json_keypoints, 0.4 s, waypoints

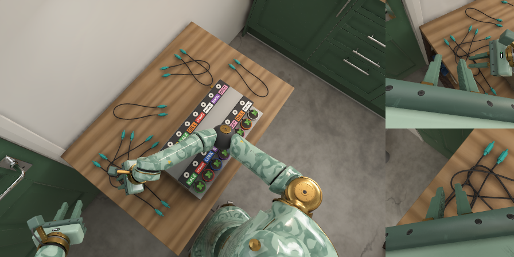R 611 68 84, 38 45 -81, 76 -65 0, 20. L 639 196 248, 49 -51 -70, -71 -70 1, 30. Base. Camera 373 21 1030, 15 -29 -95, -80 -59 5
{"right": {"points": [564.9, 14.5, 180.8, 595.8, 81.2, 83.9, 626.3, 55.4, 84.0]}, "left": {"points": [579.9, 257.4, 332.3, 620.8, 178.1, 248.2, 656.6, 213.1, 247.5]}, "base": [0.0, 0.0, 0.000]}

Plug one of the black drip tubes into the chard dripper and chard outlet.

{"right": {"points": [579.9, 38.5, 126.3, 619.3, 106.7, 33.6, 647.8, 78.8, 33.8]}, "left": {"points": [579.9, 257.2, 332.2, 620.8, 177.9, 248.2, 656.5, 212.8, 247.5]}}
